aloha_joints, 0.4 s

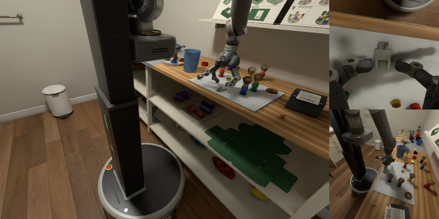R joints 49 42 32 127 -61 30 -78, 449 -138 897, 0 0 -100, -13 99 0, 38, tips 0 -32 157, 30 124 158, 0 30 160, -30 125 157. Torso joints 863. Base. Camera -251 -608 1226, 47 69 -55, 84 -55 3
[0.849, 0.725, 0.561, 2.213, -1.066, 0.528, -1.368, 0.25, 0.000, -0.032, 0.157, 0.030, 0.124, 0.158, 0.000, 0.030, 0.160, -0.030, 0.125, 0.157, 0.863, 0.000, 0.000, 0.000]

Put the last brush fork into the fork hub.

[0.790, 0.780, 0.490, 2.197, -1.120, 0.468, -1.296, 0.25, 0.000, -0.032, 0.157, 0.030, 0.125, 0.157, 0.000, 0.029, 0.160, -0.030, 0.125, 0.157, 0.863, 0.000, 0.000, 0.000]
